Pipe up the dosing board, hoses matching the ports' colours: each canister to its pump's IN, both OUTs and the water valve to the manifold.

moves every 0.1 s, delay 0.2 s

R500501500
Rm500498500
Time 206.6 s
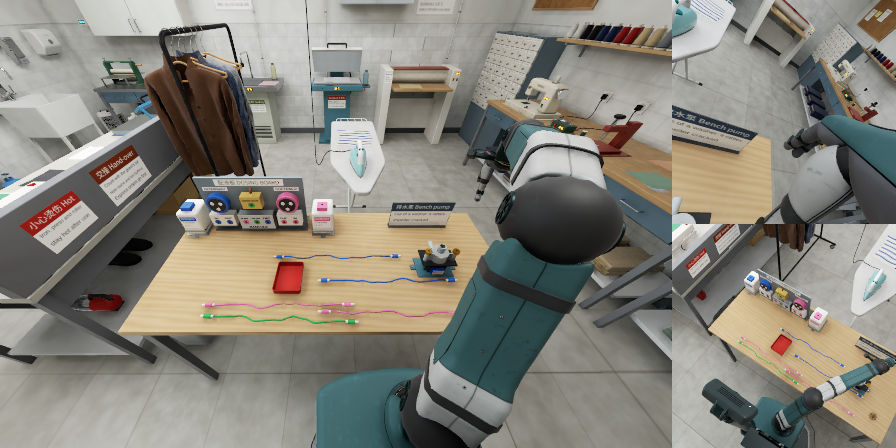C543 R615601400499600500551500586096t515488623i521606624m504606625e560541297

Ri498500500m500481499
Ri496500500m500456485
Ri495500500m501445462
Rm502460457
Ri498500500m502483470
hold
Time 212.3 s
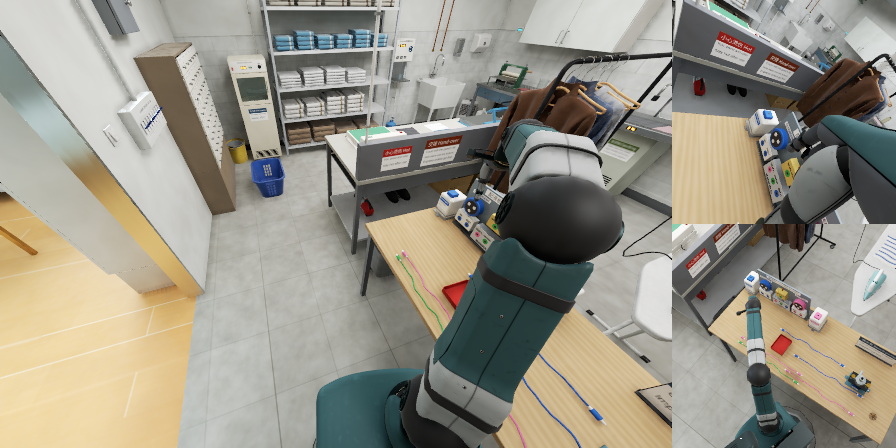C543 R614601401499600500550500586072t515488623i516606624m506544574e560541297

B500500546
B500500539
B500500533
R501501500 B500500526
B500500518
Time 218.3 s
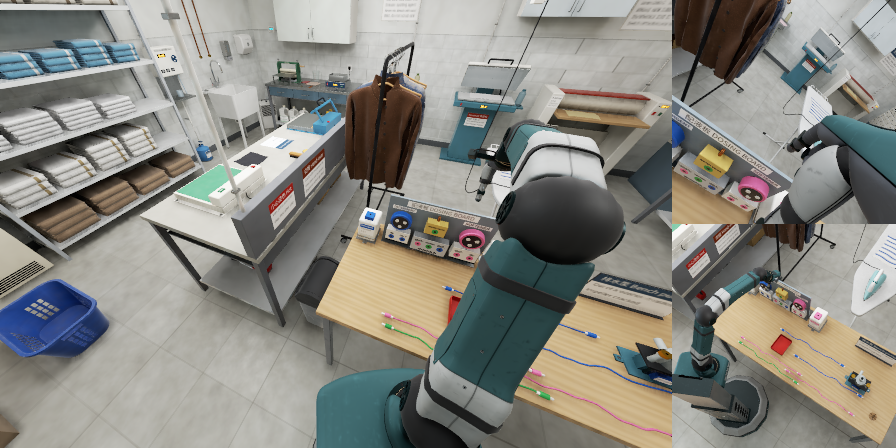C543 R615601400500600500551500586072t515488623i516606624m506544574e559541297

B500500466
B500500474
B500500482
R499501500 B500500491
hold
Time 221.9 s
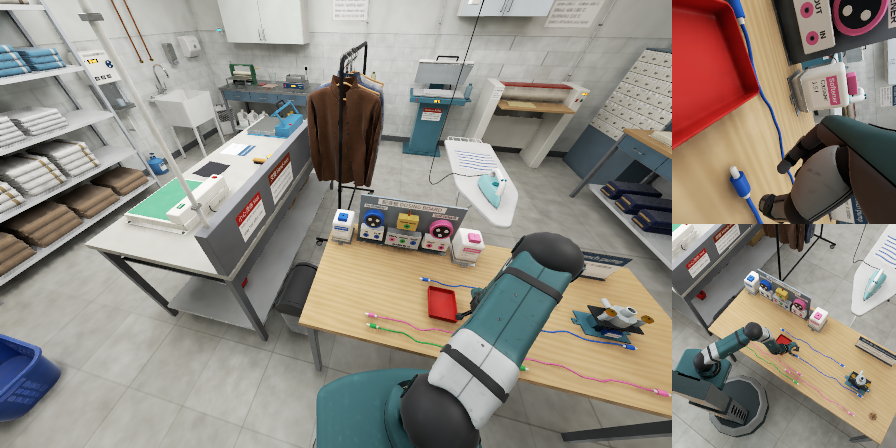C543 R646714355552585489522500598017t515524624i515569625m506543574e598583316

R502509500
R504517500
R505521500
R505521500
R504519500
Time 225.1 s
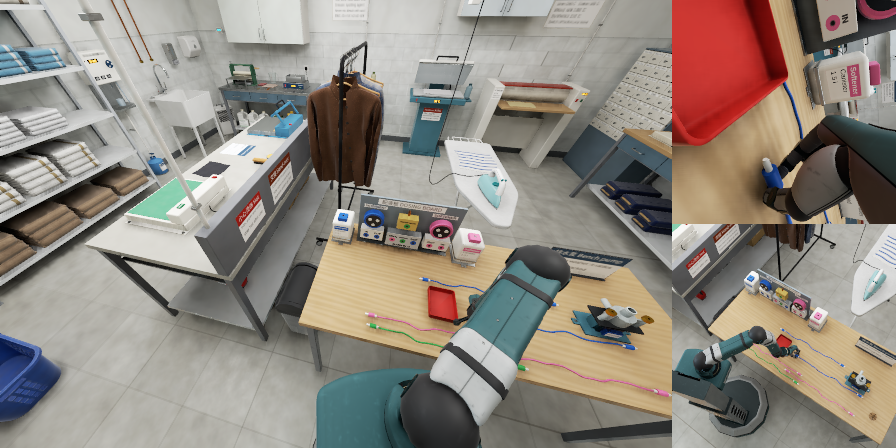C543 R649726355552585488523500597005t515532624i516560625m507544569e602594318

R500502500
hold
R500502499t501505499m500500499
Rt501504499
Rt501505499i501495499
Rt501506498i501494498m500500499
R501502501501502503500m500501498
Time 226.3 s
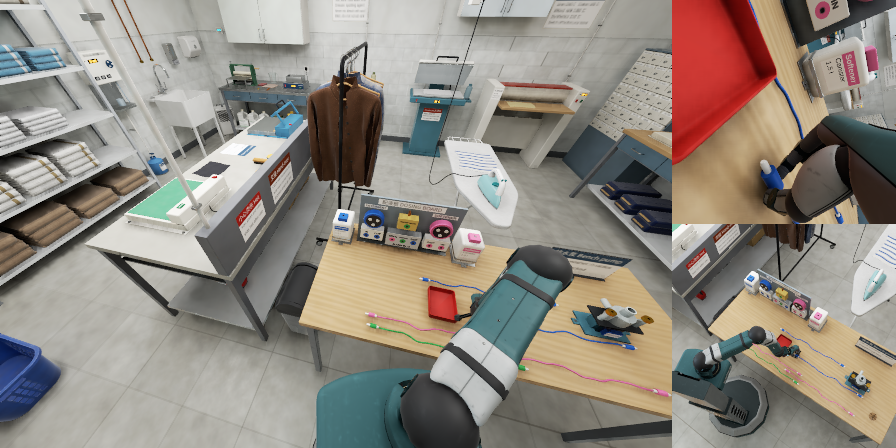C543 R650726356541590486533500595006t514531624i516558624m507545565e602594318

R504504505506515512500t503506499
R503504504506515511500
R503504504507515511500t504506499m500500501
R503504504507516510500i500500501
R503504504508516510500m500500502
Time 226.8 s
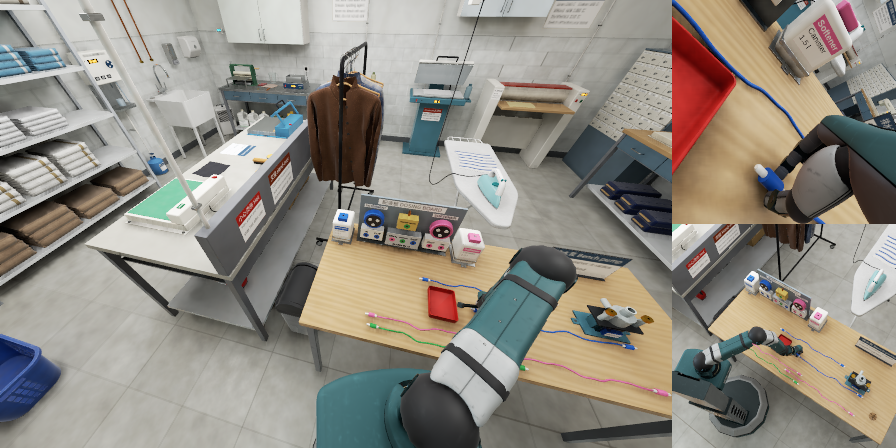C543 R650726358518598489555499583006t513530624i516558625m507544566e603593317

R503504503508516509500i500499500
R503505503508516508500
R503505503509516508500
R502504503509516507500
R502504503510516507500
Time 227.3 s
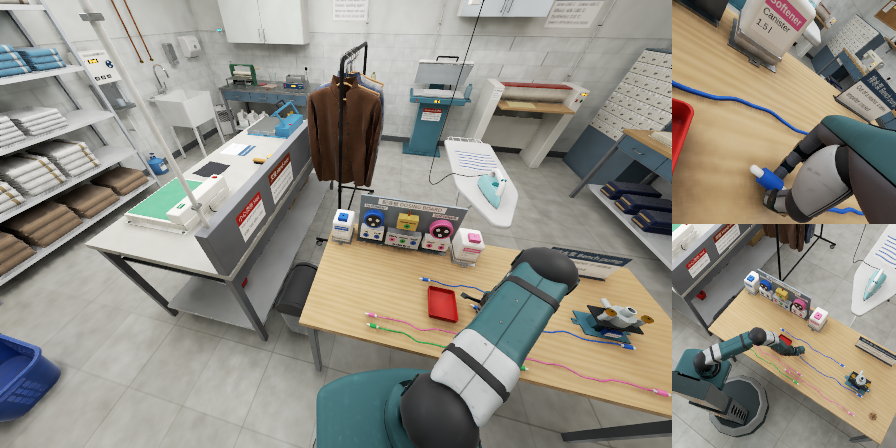C543 R651726361501600500576499565006t514530624i516558625m507544568e603594316

R502504502510516506500
R502504502511516506500
R502505502511516505500i500498499
R501505502512515505500t503504499
R501505502512515504500
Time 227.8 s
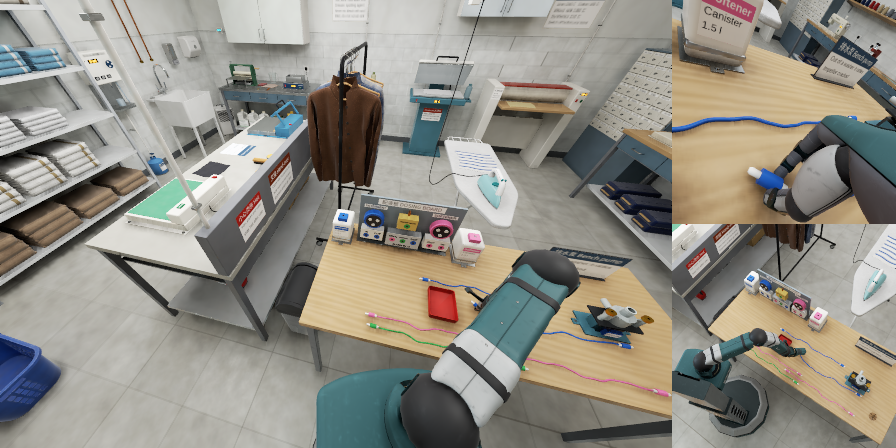C543 R652726363492598521592499539006t514532624i516560626m507544568e604595316

R501505503513514504500
R501506503514514503500
R501506503515514502500
R501506502515513502500
R501506503516512502500
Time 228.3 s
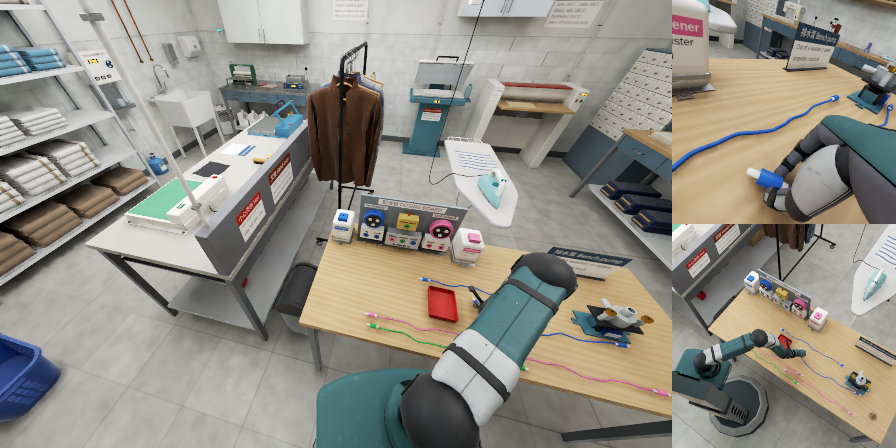C543 R653726365494589544599499515005t515532624i515561625m507544568e605598316

R500506503516511501500
R500506504517510500500
R500507504517510500500
R501507504518509500500
R500507504518508499500
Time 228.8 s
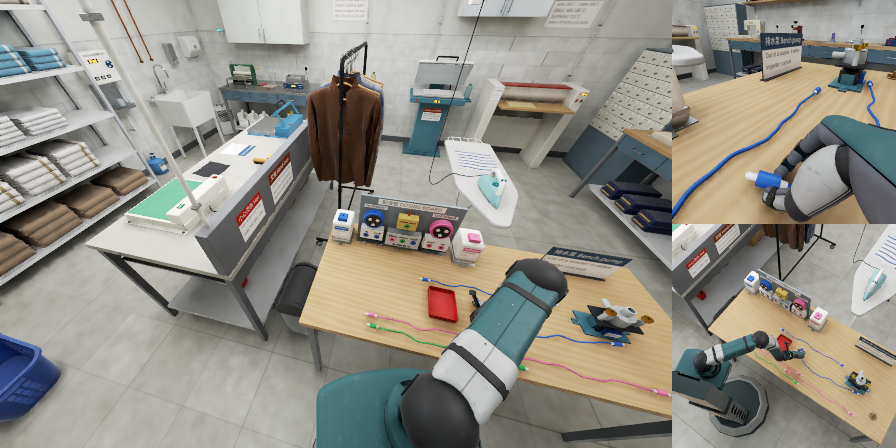C543 R653726367503575566600499497005t516532624i516560625m507544568e606603317

R500506505518507499500
R500506504514505499500
R500504502508502499500
R499503501
hold
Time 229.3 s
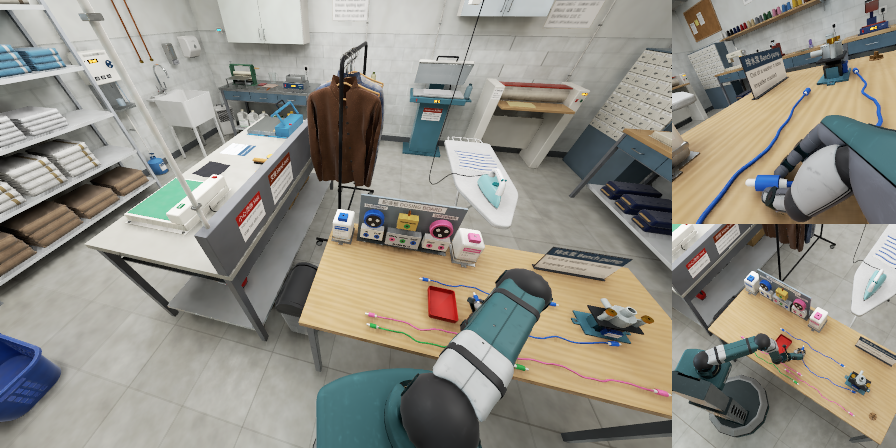C543 R654727369513554583599500485005t516532624i516560625m507544568e606615318

R500503501500500501500t499504499
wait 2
R500502501t500508498i501493498
R499500501t500514496i502487496m500500499
R497491502499499500500t501518494i503483494m500500497
R495481504498498499500t501515496i503485495
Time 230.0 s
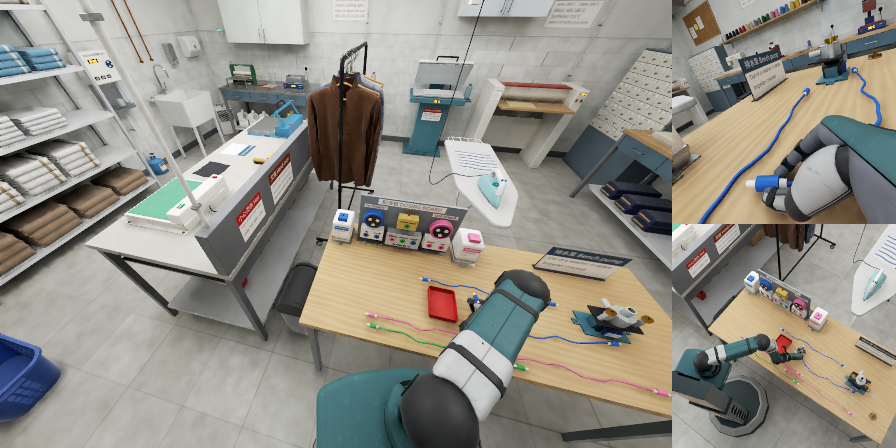C543 R654727369513553584599500485005t516532624i516560625m507544568e606616318

R492473506495495496500t501509498i501491497m500500497
R491472507490492492500t501507498i501493498m500501498
R492475507487491490500m500501498
R492479506487490489500
R490483507487490489500
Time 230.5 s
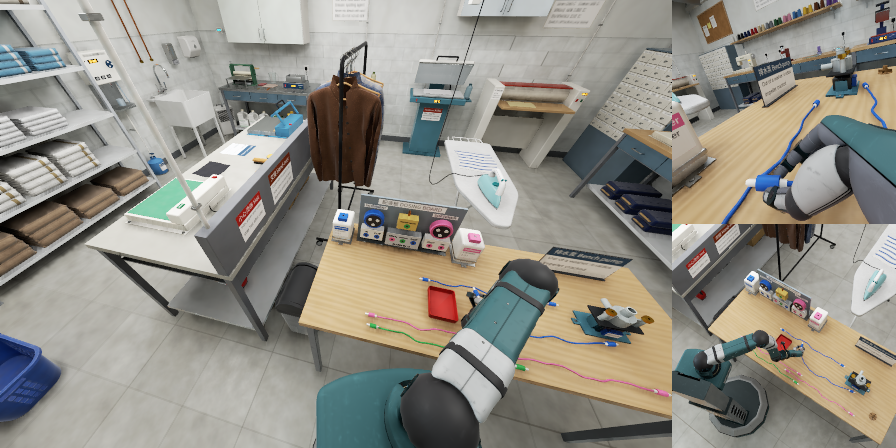C543 R651716371510560579599491494005t515533624i516560625m507545564e603602319

R487487509487489489500
R483491512487488490500
R480493513488488490500
R477495515489487490500
R475497516489487490500
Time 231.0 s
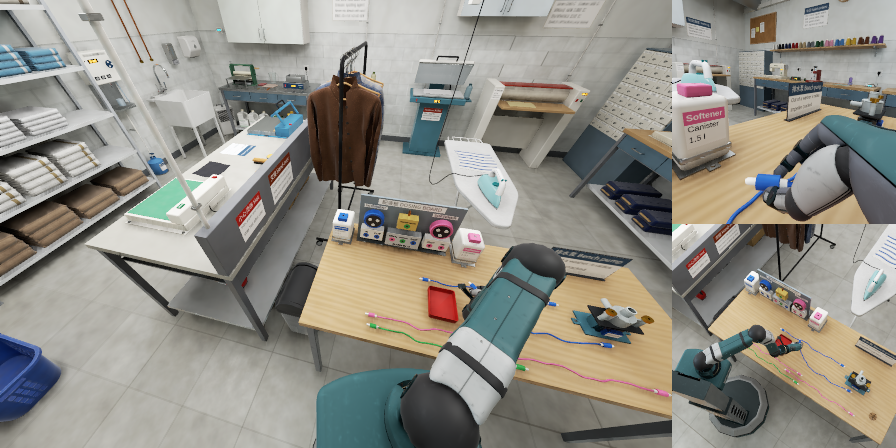C543 R644709375509575565595474517005t515533624i516560626m507545563e599592321

R473499517490486490500
R471500517490486490500
R470501517491486490500
R469502517491486490500
R467502518491485490500
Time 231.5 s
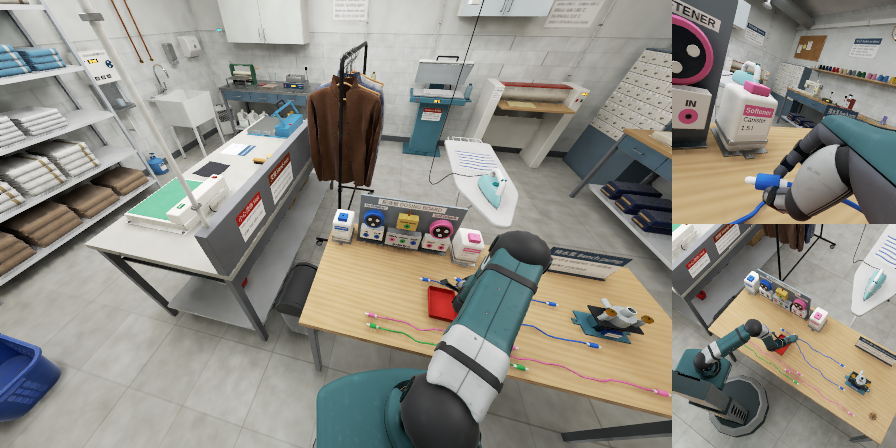C543 R631708383510585552582463544005t516533624i516560625m507545563e591589326

R466501520491485490500
R467500522492485490500
R467500523493485489500
R466498526494485489500
R465496528494484490500
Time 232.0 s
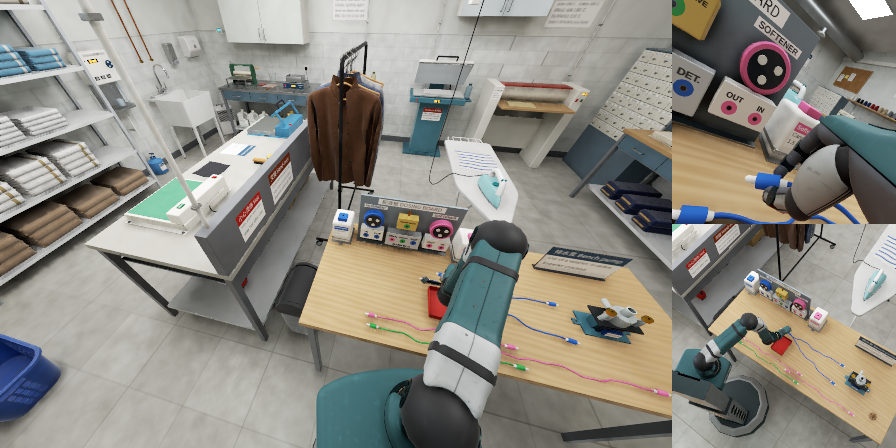C543 R615708392514590541559459569005t516533624i516560625m507545563e582587332

R464495529494484490500
R463493530494484490500
R461492532495484490500
R459491533495484489500
R457489533496483489500
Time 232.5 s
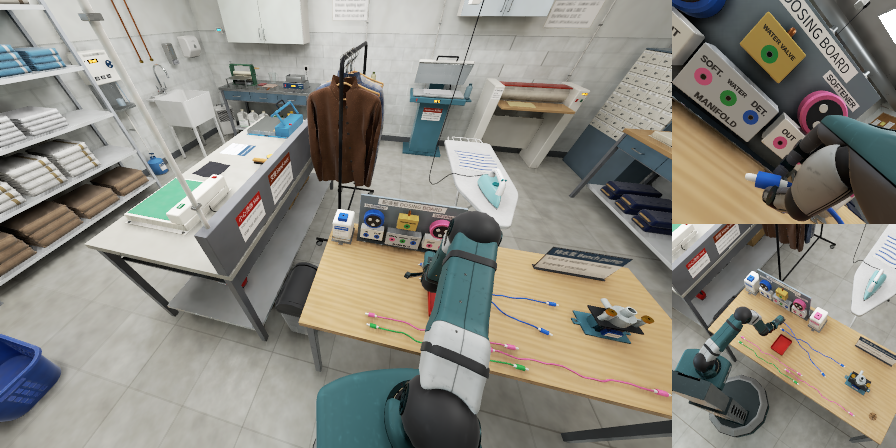C543 R598705406521591536530459586005t516533624i516560625m507545563e570585337

R456487533496484489500t500509498i501490497
R454485533497484490500t500507498i501492498
R453484532497484490500t500508498
R451483530497485491500i501492497
R451482529498485491500
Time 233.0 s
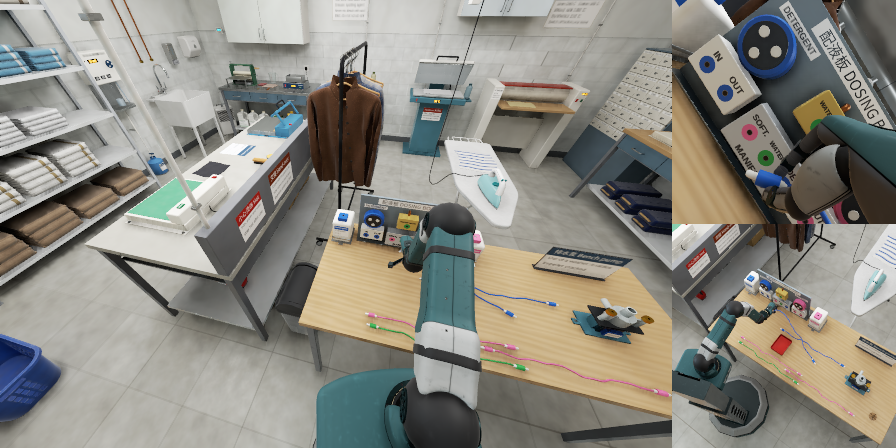C543 R576699423528589537496463593005t516532624i516560626m507545563e557582339

R451482527499485491500i501493498
R450482525499485491500
R449481523499486491500t499508498
R449480521499486491500t499507498
R449479520500486491500t499507498i501491497
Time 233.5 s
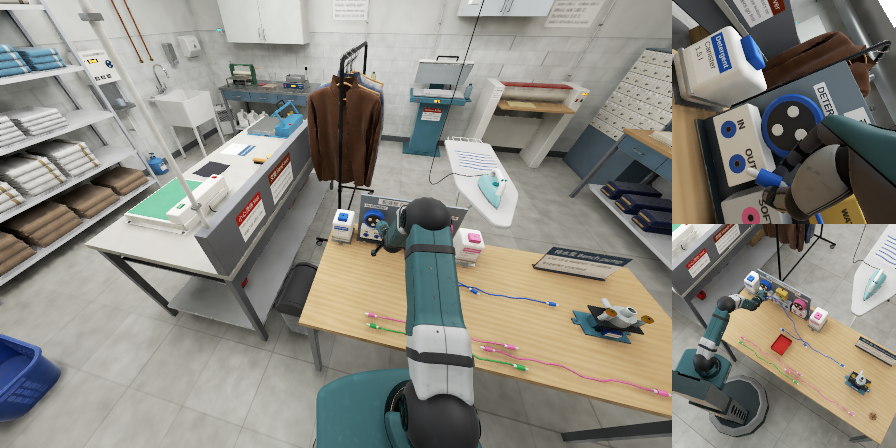C543 R555690436532585541469469590005t516533624i516560626m507545563e546580340

R448480519500486491500t501504499i501495498
R447480518500487492500t501504499i501495498
R457484514500489494500t500498502i499502502m499499511
R476492507t499499502
R492499501500498499500t500500502i500501502
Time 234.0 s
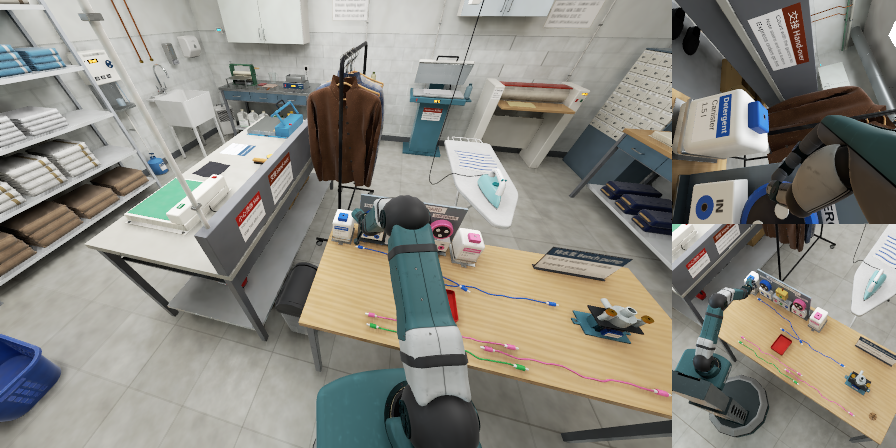C543 R529679447535580548443477579000t516540622i517552623m507545563e535578339

Rt500503501i500497501m500500503
R500501500t500505500
Rt501507498i501493498m500500499
R500501500t501513495i502488495m500500497
R501505497500503504500t501508497i502492497m500500498
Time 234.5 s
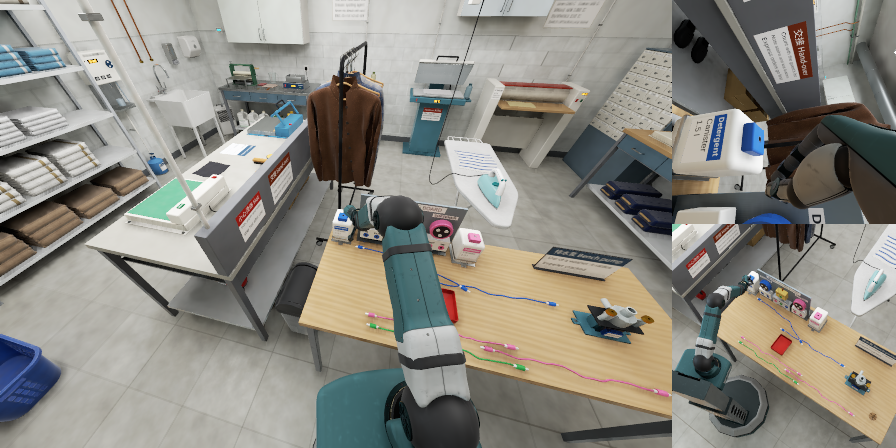C543 R523677449535579550439479576000t515541625i516553626m506543574e532578339

R502510493501506510500t500495500i500505500m501500500
R503514490501509515500t500483500i499517500m500500502
R503514490501510517500t500482500i498518500m500500502
R503514490501510517500
R503513489501510517500i499506500
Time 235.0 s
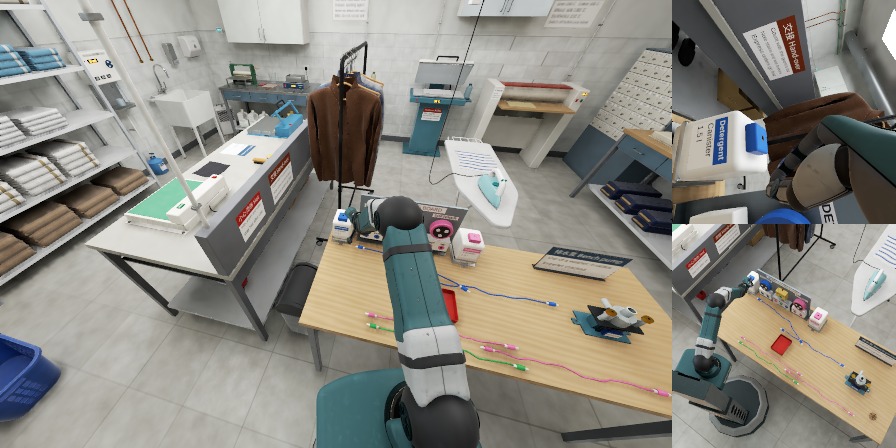C543 R523680447529583548448471580000t515536624i517557625m507544573e533579339

R503512489501510517500
R503512489501510517500
R503512490501509517500
R503512491501509517500
R503511492502509517500
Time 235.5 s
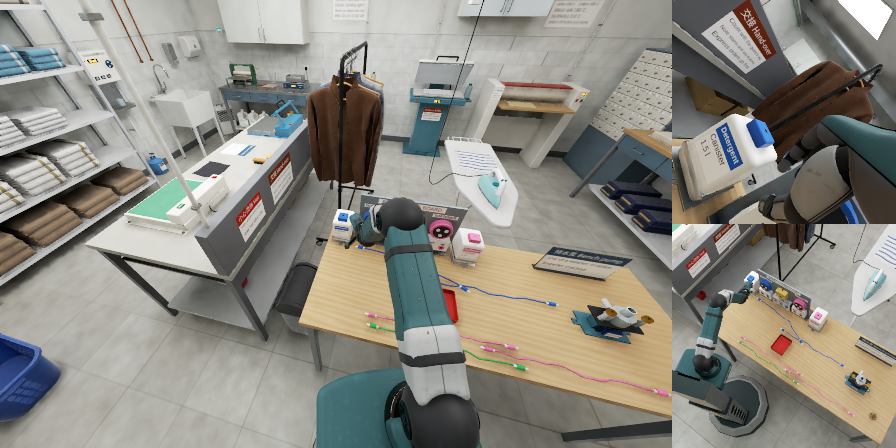C543 R524687440509588546477457587019t515523624i515571625m506544574e534581340

R504511493502509518500
R504511494501509518500
R504511495501509518500
R504510497502508517500
R504510499502508517500
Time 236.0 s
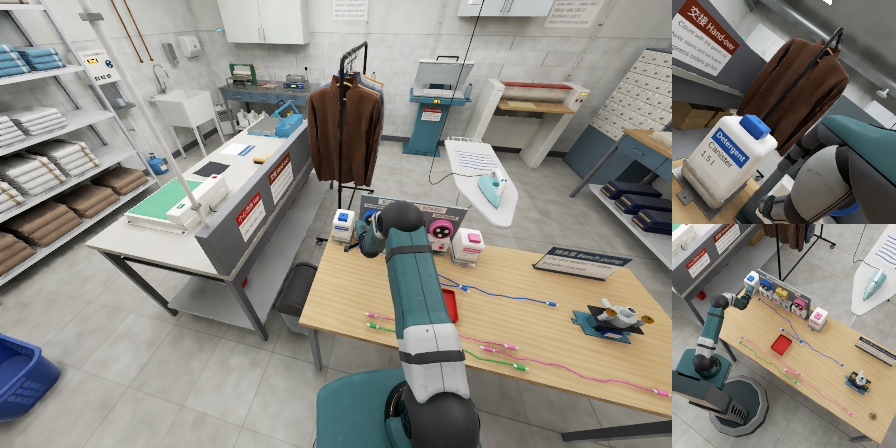C543 R525692437489587549506452587020t515523624i515571625m506544574e536585342

R505511500502508517500
R506511502502508518500
R506512503502508518500
R506512504502508518500
R507513504502508518500
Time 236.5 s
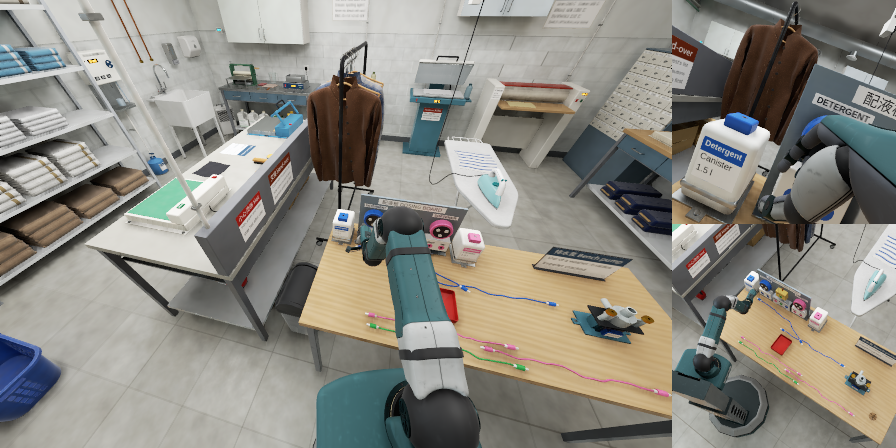C543 R526696437470578555533455583020t515523624i515571625m506544574e537592345

R508514504502508518500
R509514505503508518500
R510515504503507518500
R511519503503507518500
R513522502503508518500
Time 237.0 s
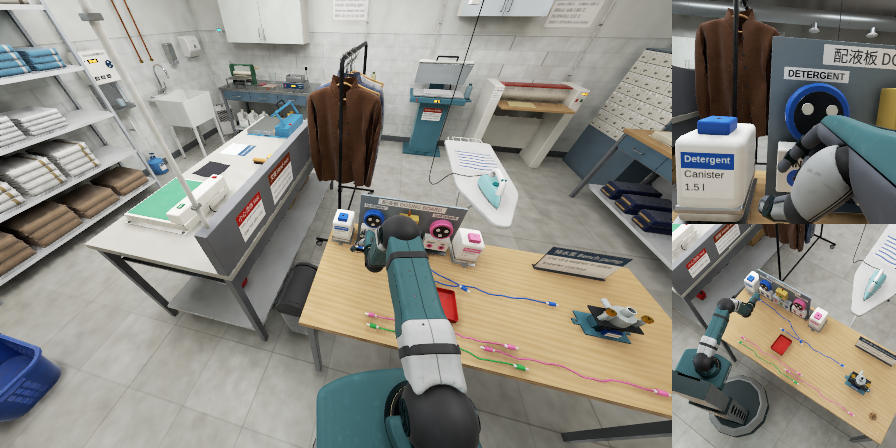C543 R529702439456565562555465576020t515523624i515571625m506544574e539600347

R516528500502507515500
R519534497502506510500
R518535495501505506500
R515529495
R509518497
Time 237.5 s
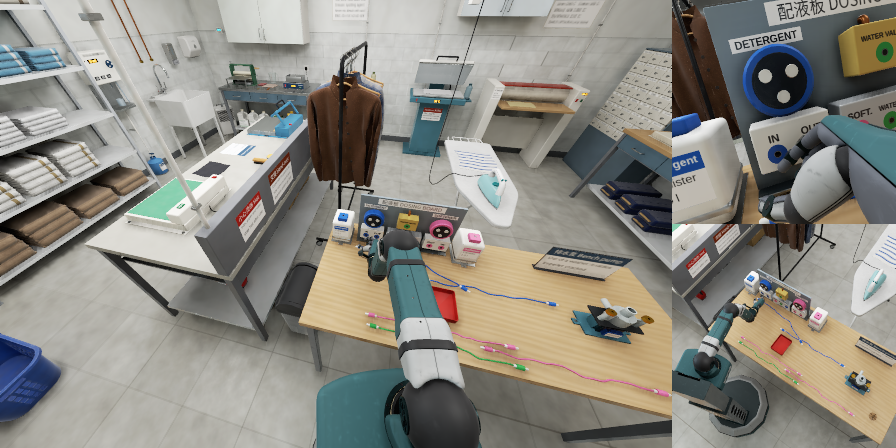C543 R536713440449549571572480566020t515523624i515571625m506544574e542615349

R505508498500501500500
hold
R501501500
hold
R498503504500499499500
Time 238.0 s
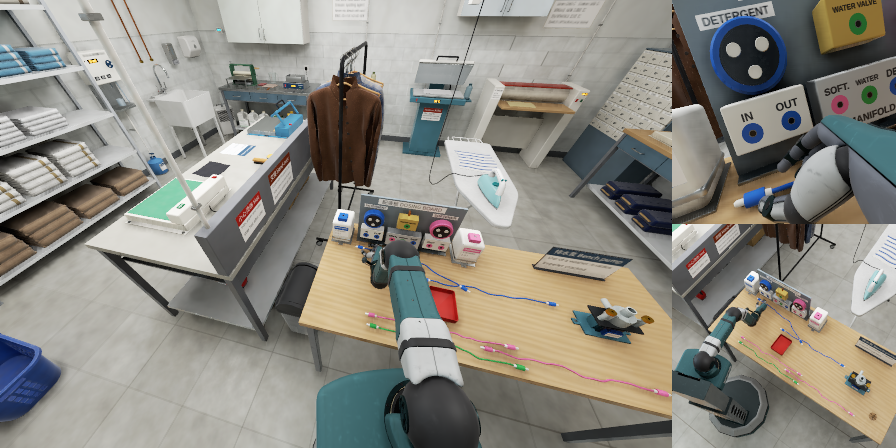C543 R540721439450547572575481564020t515523624i515571625m506544574e544623348

R495506510
R492508513499498499500
R491509513
R491508511500498500500
R492507509
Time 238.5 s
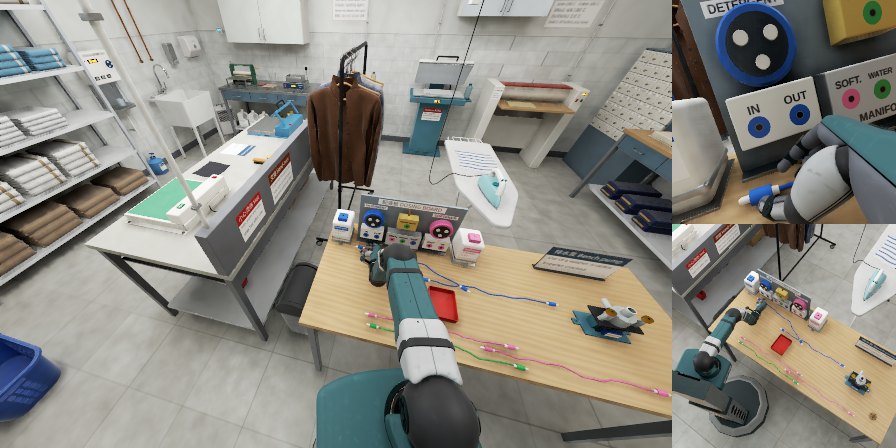C543 R537724443449549571573481566020t515523624i515571625m506544574e543628348

R495504506500499500500
R498502503
hold
hold
Rt500505500i500495500
R500502500
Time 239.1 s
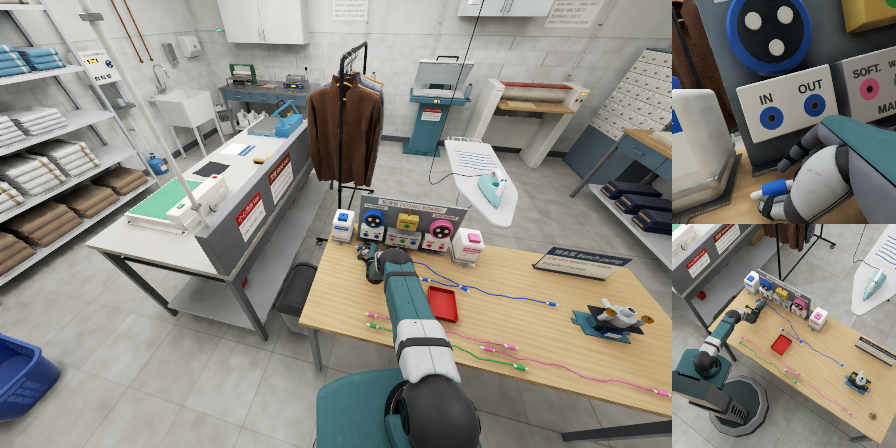C543 R534726446448549570572481567019t516523624i515571625m506544574e542631348

Ri500495500
Rt500504500i500495500
Ri500495500
Rt499504500i500495500
Rt499504500i500494500
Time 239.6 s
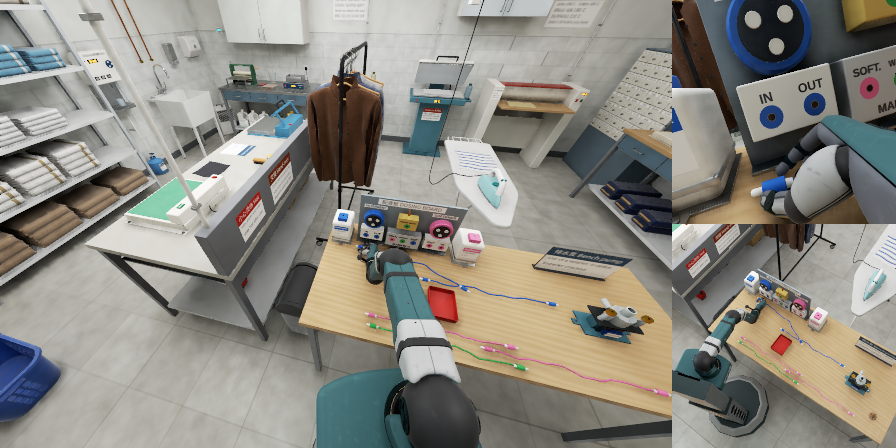C543 R534726446448549570572481567009t516529624i515563626m506544574e542631347

Rt499501499i500497499
Rt500504499i501494498m500500499
Rt501508498i502491497m500500497
Rt501509497
Rt501510497i501492497m500500497
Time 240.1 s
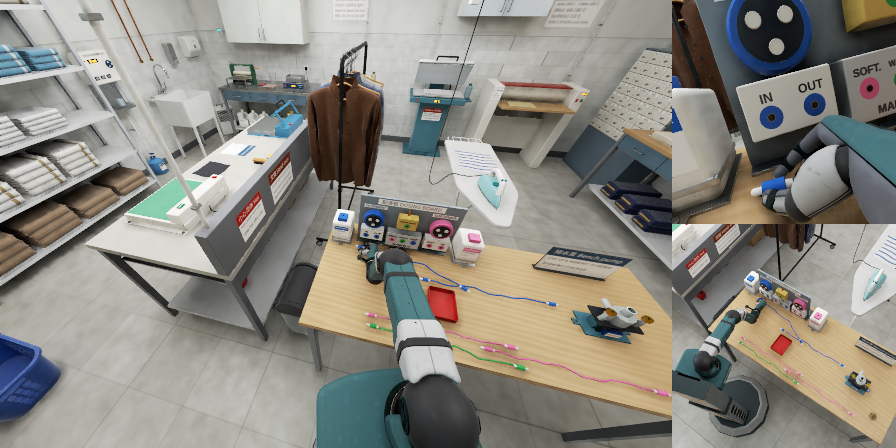C543 R534726446448549570572481567007t515530624i516560625m506544574e542631348

Rm500500497
Rt501509498i501492498m500500497
Ri501492498m500500497
R501502500m500500497
Rt501509498i501491497m500500497
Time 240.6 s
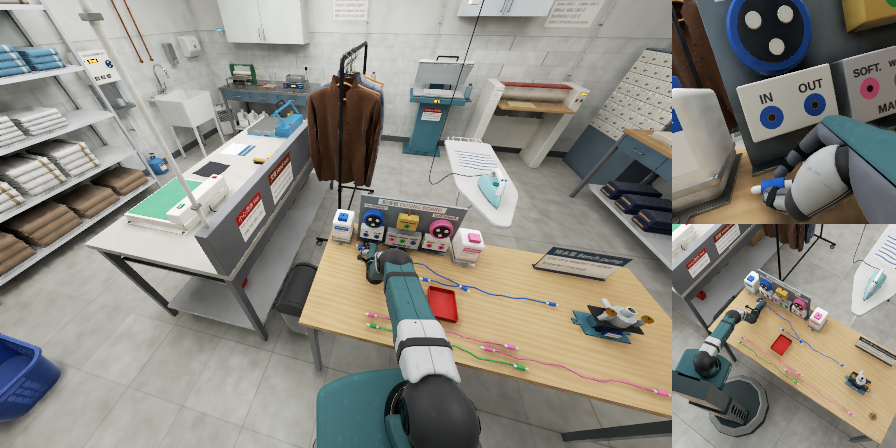C543 R534726446448549570572481567004t516532624i516559625m506544568e542631348

R500502500m500500497
hold
Rm500501498
hold
R501502499499500501500t500507498i501493498m500501498
R502504495496502504500t500506498i501494498m500500499
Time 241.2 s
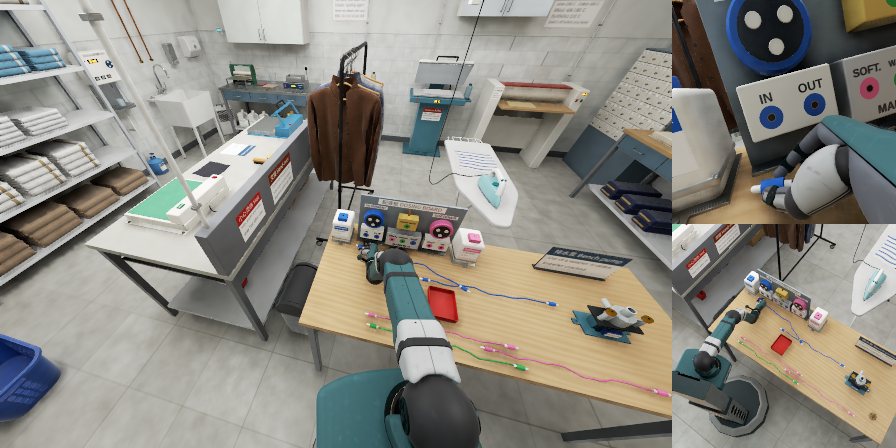C543 R534726446448548570572481567004t516533624i516559625m507545564e542632348

R504505490493503508500t500505499i501495499
R505505487491504510500t499504499m500500501
R505505487491504509500i500495499m500499502
R503505492494503506500t498503499i500495498
R501504496m500499502
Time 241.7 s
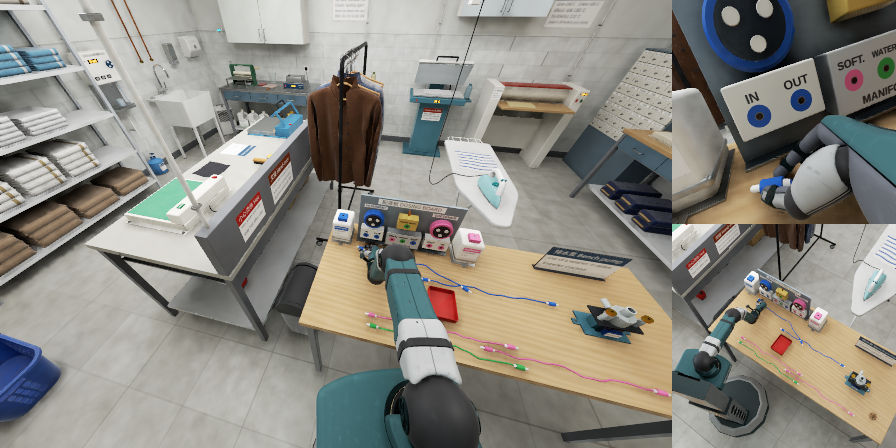C543 R536726443446549568576495564005t518532624i516560626m507545563e542627348

Ri501496499m500500502
Rm500500502
R500504499
R500506499i500495498m500500501
R499508499m500500501
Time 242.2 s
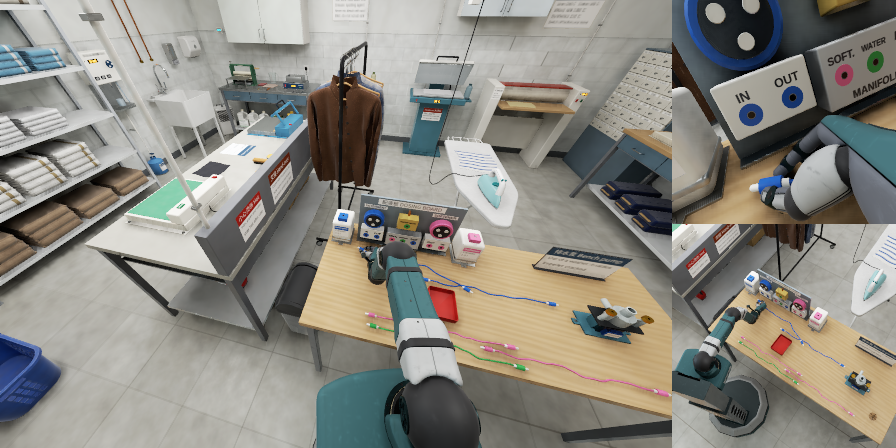C543 R536727441445549568577500563006t517532624i516560626m507544566e543625348

hold
R499506499i500495499
hold
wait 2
Rt499506499i501494498m500500502
R499503499t499511497i501488496m500500501
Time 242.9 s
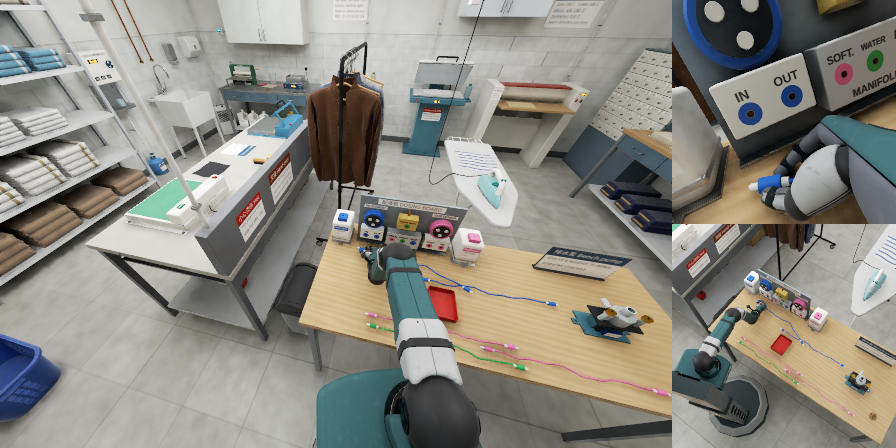C543 R536727442445549568577499563006t517531624i516560626m507544567e543626349

R499495499t500518494i503482493m500501499
R499484500499499499500t500518494i503481493m500500497
R498471501499498495500t501515495i503484494m500500497
R496466500499495491500t500509498i501490497m500500497
R495471500499493487500t500508498i501491497
R494479499498492484500t500508498m500501499
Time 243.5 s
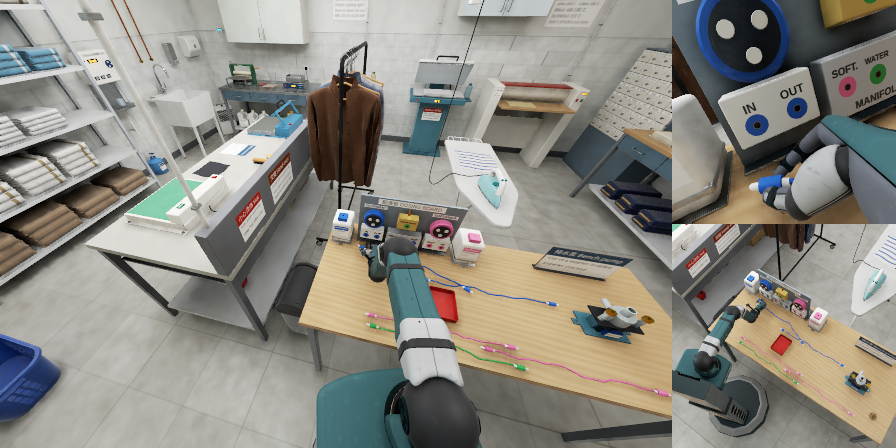C543 R536719441446552566576497565004t516532624i516559625m507544565e543614349

R493484499498491483500
R492487499498491483500
R491489498498491484500
R489489498498490484500
R487490496498490484500
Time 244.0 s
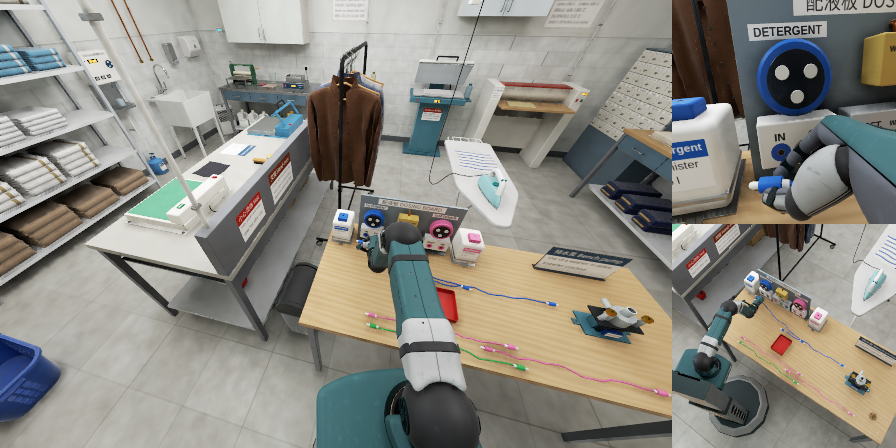C543 R533710440454569557562479575006t515531624i516559625m507545563e541603347

R486490496499490484500
R485490496499489484500
R484491495499489484500
R483491494499489485500
R483491494499489485500
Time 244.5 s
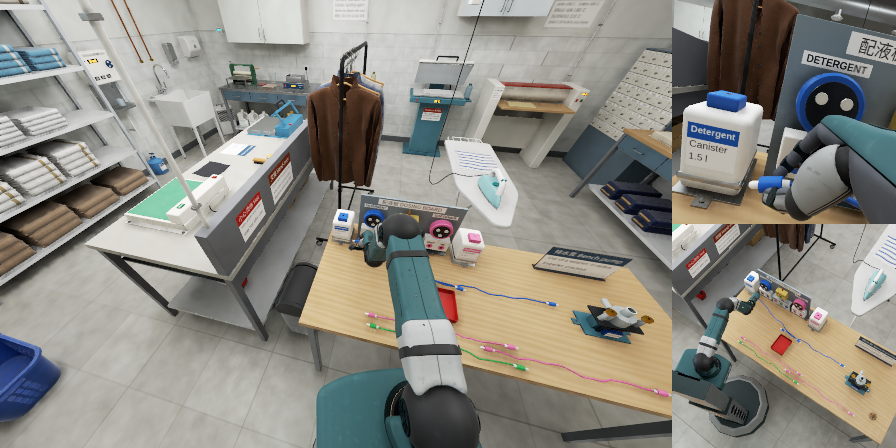C543 R528705438465580548542467585006t515531624i516559625m507545563e538596346

R483490495499489485500
R484490497499488484500
R485489499500488484500
R485488501500489485500
R486487503500489485500
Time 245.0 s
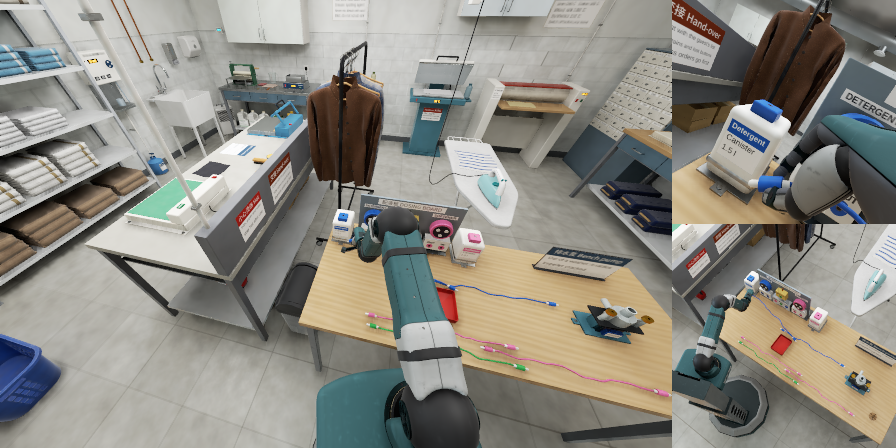C543 R520700435480589541514461591006t515531624i516559625m507545563e534589344

R487486505500489485500
R487485506500489485500
R487483508501489485500
R488481510501488484500
R489481512501489484500
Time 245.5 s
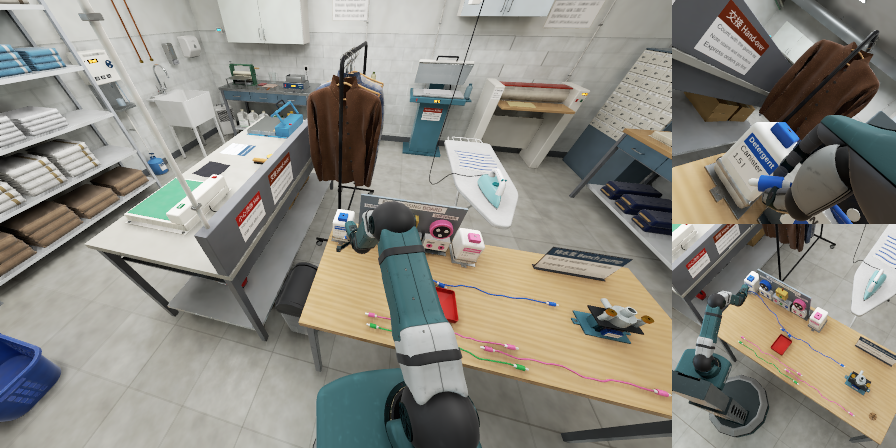C543 R514693437497592539485461591006t515531624i516559625m507545563e530583341

R490479513501489485500
R490478514501489485500
R490477516501489485500
R490477518501489485500
R491478522501489484500
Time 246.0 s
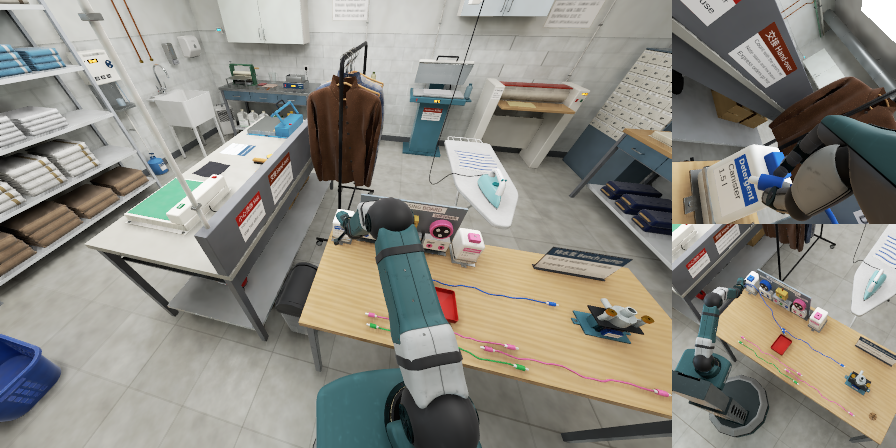C543 R509682443514590542457467584006t516531624i516558625m507545563e528579339

R493481527501489485500
R497491533501493489500
R502502537501497494500
R506510533t500510497
R507511524501501499500t500512497i502490497
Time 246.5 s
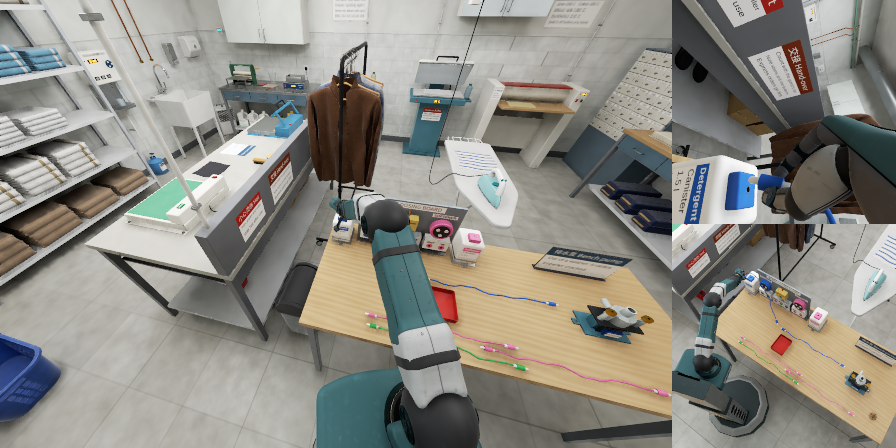C543 R506672458529583547436481574006t516531624i516558625m507545563e526587342

R505507512t500514496i502488496
R502503504t500512497i501490497m500500499
Rt500508498i501492498
hold
R501502500500500499500t500510497i502490497
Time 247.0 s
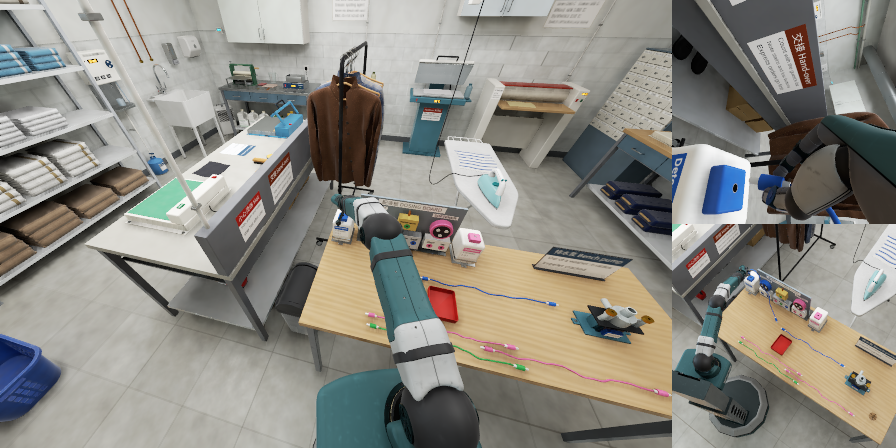C543 R508675467531582548436481574005t516532624i516559625m507545563e527595345

R500503500501497495500t500515495i502484494m500500501
R500505499502494491500t500516495
R499507498503491488500t500517494i503483493
R500507498504491487500
R500509498503492489500
